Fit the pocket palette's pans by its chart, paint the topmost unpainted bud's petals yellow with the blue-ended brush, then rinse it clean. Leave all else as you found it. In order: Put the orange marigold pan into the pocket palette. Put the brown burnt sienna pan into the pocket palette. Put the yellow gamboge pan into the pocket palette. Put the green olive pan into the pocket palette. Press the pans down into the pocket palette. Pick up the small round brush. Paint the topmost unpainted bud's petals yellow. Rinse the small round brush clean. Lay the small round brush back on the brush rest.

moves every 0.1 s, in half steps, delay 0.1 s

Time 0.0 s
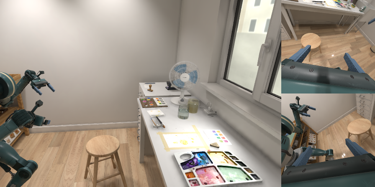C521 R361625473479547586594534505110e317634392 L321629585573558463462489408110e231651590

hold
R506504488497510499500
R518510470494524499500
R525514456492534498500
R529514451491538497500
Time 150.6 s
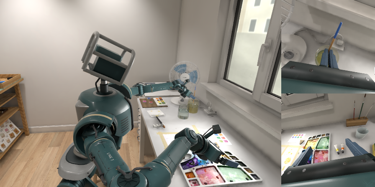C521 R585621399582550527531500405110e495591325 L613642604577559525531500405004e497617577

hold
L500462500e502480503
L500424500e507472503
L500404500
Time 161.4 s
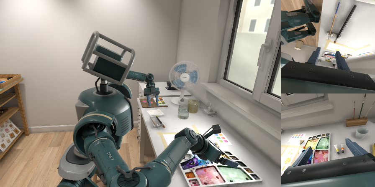C521 R585621399582550527531500405110e495591325 L525638552513575435598500519050e444582581

hold
hold
hold
hold
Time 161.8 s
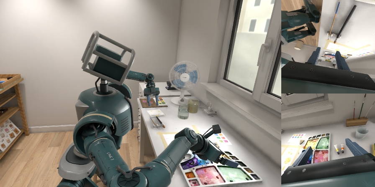C521 R585621399582550527531500405110e495591325 L525638552513575435598500519050e444582581

hold
hold
hold
hold
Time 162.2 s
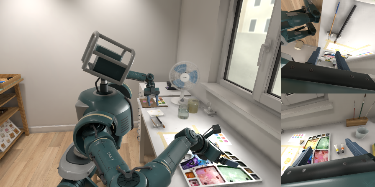C521 R585621399582550527531500405110e495591325 L525638552513575435598500519050e444582581

hold
hold
hold
hold
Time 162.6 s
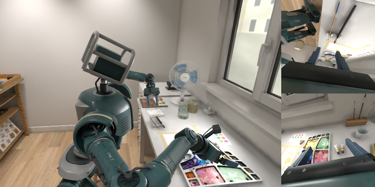C521 R585621399582550527531500405110e495591325 L525638552513575435598500519050e444582581

done
